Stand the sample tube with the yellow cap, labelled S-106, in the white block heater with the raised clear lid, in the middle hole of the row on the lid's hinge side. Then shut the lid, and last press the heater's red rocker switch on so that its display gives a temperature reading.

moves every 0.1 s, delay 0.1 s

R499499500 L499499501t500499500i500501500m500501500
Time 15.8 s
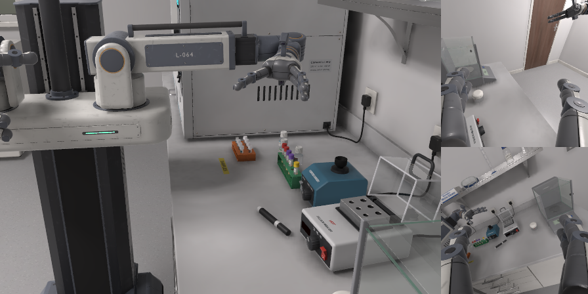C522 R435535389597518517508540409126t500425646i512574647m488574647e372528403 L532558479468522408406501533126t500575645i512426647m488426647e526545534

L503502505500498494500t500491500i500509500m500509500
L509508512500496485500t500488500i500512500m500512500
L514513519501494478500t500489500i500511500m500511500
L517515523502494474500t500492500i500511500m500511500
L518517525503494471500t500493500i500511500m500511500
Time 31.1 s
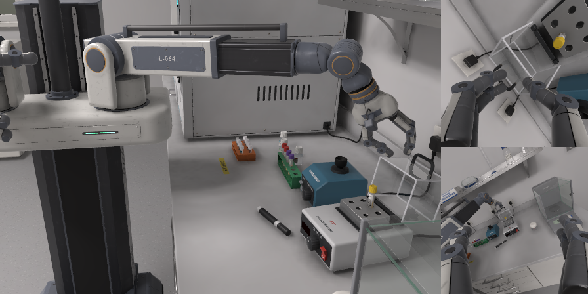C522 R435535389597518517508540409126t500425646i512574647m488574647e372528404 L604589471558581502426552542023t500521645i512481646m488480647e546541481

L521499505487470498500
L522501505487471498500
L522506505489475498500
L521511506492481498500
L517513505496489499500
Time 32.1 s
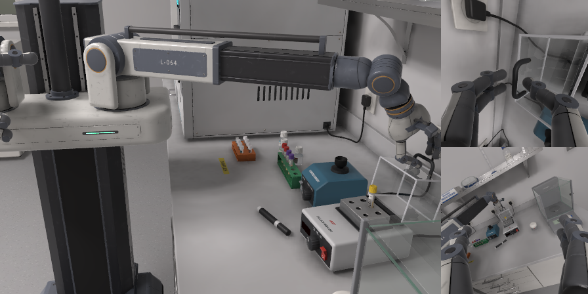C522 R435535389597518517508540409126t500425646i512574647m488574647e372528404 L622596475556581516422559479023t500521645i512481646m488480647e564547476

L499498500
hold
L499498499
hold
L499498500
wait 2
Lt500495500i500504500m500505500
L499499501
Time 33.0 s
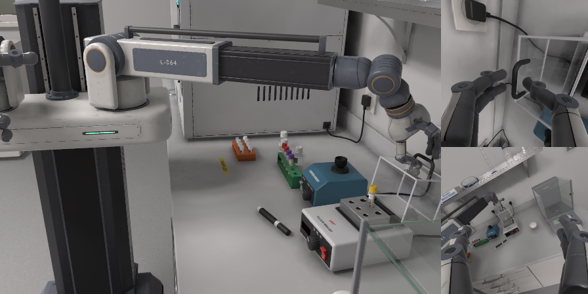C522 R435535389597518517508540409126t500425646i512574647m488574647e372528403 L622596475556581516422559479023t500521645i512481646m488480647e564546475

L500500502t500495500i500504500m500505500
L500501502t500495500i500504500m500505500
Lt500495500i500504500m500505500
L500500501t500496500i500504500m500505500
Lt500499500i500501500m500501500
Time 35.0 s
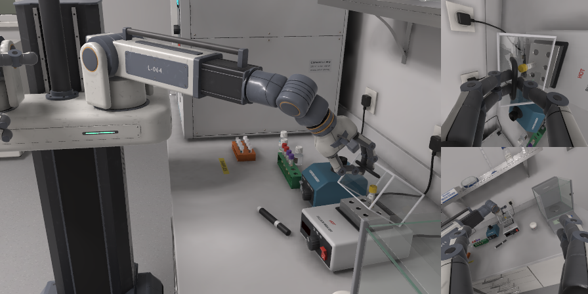C522 R435535389597518517508540409126t500425646i512574647m488574647e372528403 L581598464569570519433572481001t500509645i512491646m488492646e518554468

L475527494501500496500m500501500
L482524496501500497500t500500499
L488518498
L492513499500500499500
L495506500t500499500
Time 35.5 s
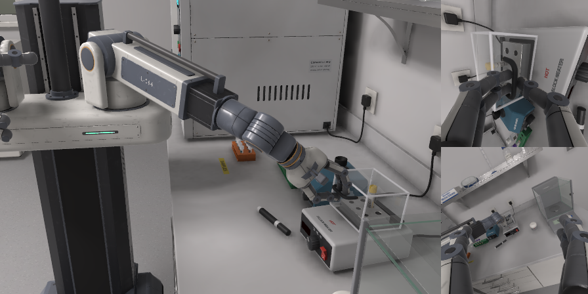C522 R435535389597518517508540409126t500425646i512574647m488574647e372528404 L569612460574565520438576483003t500510645i512489646m488491647e506567465

Lt500498500m500502499
Lt500501500i500502500m500500499
Li500503500m500501499
Lt500506500i500499500m500497499
Lt500510501i500493500m500491499
Li500492499m500490498
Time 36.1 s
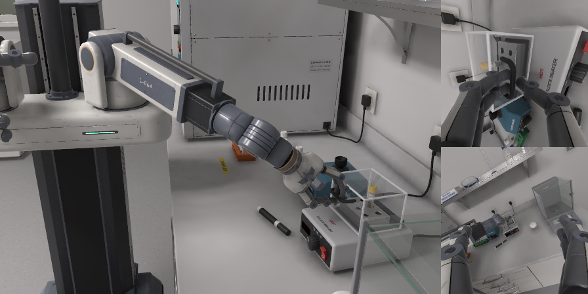C522 R435536389597518517508540409126t500425646i512574647m488574647e372528403 L568614460574564520438577483006t500512645i512488647m488488647e505569465

Lt500505500m500493499
Li500497500m500498501
Lm500501501
Li500501500
L498496500i500501500
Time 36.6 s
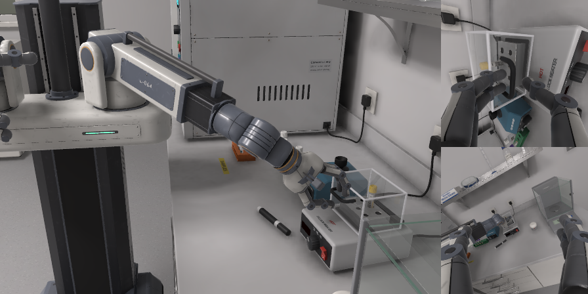C522 R435535389597518517508540409126t500425646i512574647m488574647e372528404 L568614460574564520438577483022t500520645i512480647m488480647e505569465

L495492499
L490488498
L486487497
L490491498
L496495499
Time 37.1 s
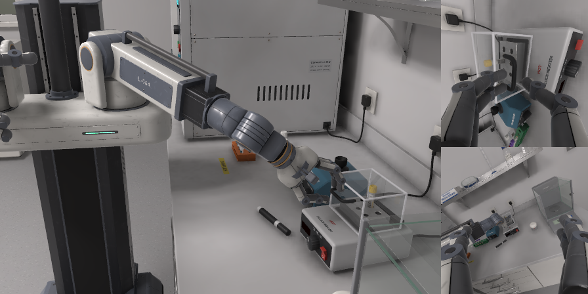C522 R435535389597518517508540409126t500425646i512574647m488574647e372528403 L564610459574564520438577483021t500520645i512481647m488481646e502566465

hold
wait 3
L500499501
L500500502
hold
hold
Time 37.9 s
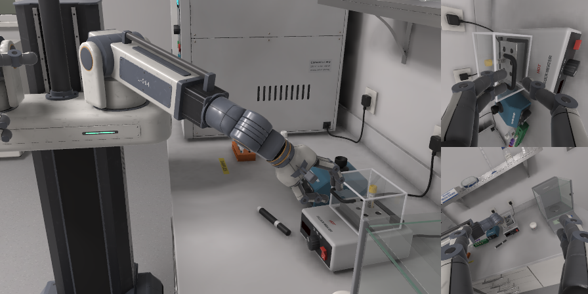C522 R435535389597518517508540409126t500425646i512574647m488574647e372528403 L564610459574564520438577483021t500520645i512481647m488481646e501565465

hold
L493504492t500509500i500492500m500492500
L486510483500500501500t500513500i500487500m500487500
L483518476t500512500
L484524475500500502500
L489530476
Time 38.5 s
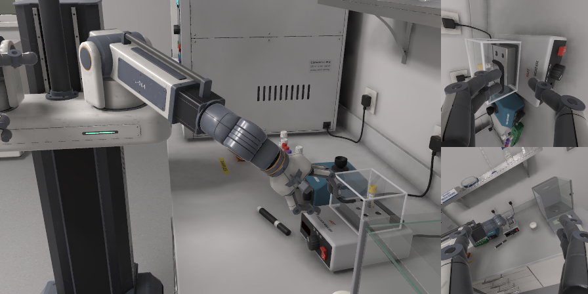C522 R435535389597518517508540409126t500425646i512574647m488574647e372528404 L560614453573565520438576483043t500531646i512471647m488471647e498569460

L495532480499500502500
L501528486
L502522491
L501512495
L500504499
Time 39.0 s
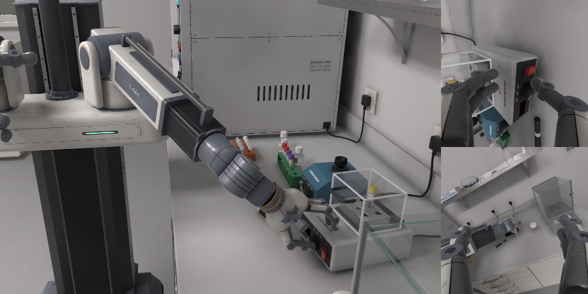C522 R435535389597518517508540409126t500425646i512574647m488574647e372528404 L557629444572567520436575482048t500533645i512468647m488468647e499580451

L500499501
hold
hold
L504498501
L509497502
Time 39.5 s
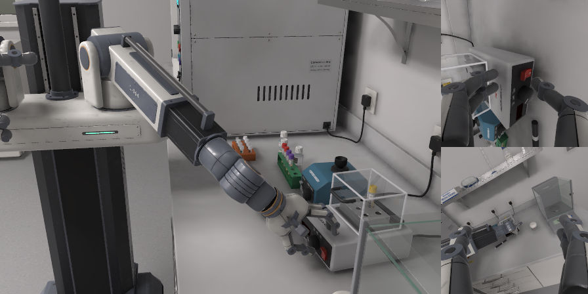C522 R435535389597518517508540409126t500425646i512574647m488574647e372528404 L558631443572567519436574482048t500533645i512468647m488468647e499581450

L510497503
L508498503
L507499502
L506499502
L506499502t500499500
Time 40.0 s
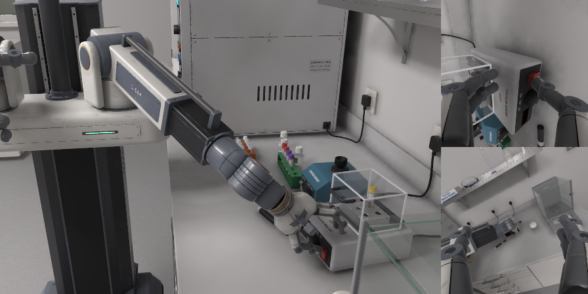C522 R435535389597518517508540409126t500425646i512574647m488574647e372528403 L562630444572567520435574482049t500535645i512468647m488468647e503581451

L506499502t500498500
L504499502500500500500
L503499502
Lt500497500
L503499501t500496500
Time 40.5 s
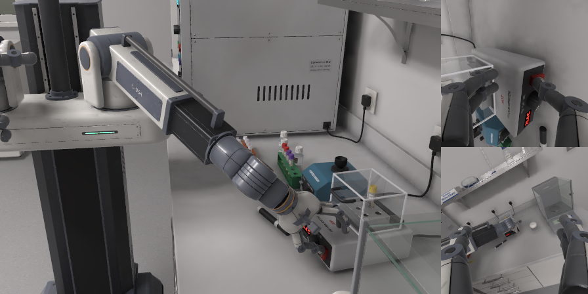C522 R435535389597518517508540409126t500425646i512574647m488574647e372528403 L563630444571567519435574482050t500535645i512468647m488468647e504581451

hold
Lt500495500
L503500502t500494500
hold
L502500501t500499500i500494500m500495500
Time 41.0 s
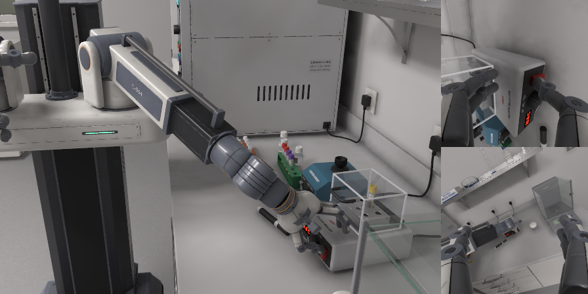C522 R435535389597518517508540409126t500425646i512574647m488574647e372528403 L563630444571568519435574482050t500536646i512468647m488468647e505581451

L495499499t500501500m500494500
L486497497
L474492494t500502500
L467484492t500503500
L467473492
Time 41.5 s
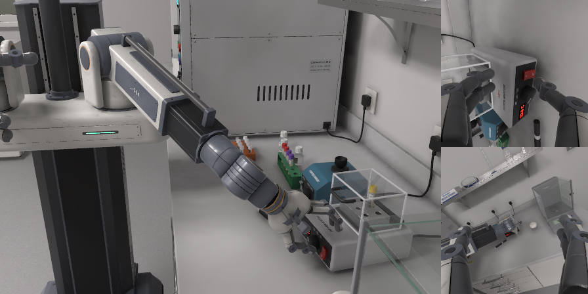C522 R435536389597518517508540409126t500425646i512574647m488574647e372528403 L556628442572567519435574482057t500537646i512463647m488463647e500580450

L472463493
L478456495
L483454496
L487460497
L490469498
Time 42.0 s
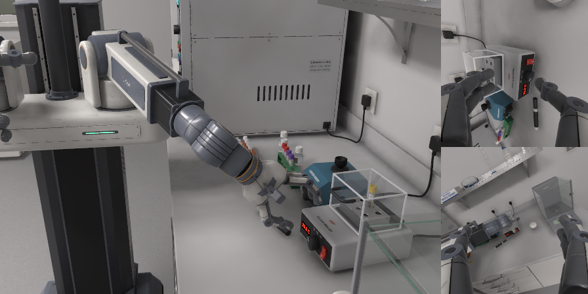C522 R435535389597518517508540409126t500425646i512574647m488574647e372528403 L544608439572567519435574482059t500539646i512463647m488462647e488565449

L494482499
hold
hold
hold
hold
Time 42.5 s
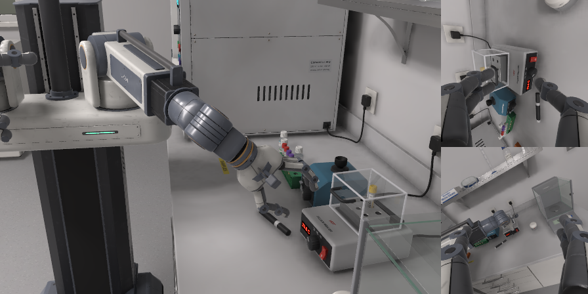C522 R435536389597518517508540409126t500425646i512574647m488574647e372528403 L542602438572567520435574482059t500539646i512463647m488462647e486558448

hold
hold
hold
hold
hold
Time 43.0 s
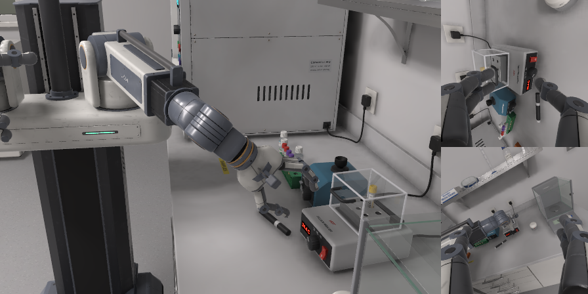C522 R435535389597518517508540409126t500425646i512574647m488574647e372528404 L542602438572567520435574482059t500539646i512463647m488462647e486558448

hold
hold
hold
hold
hold
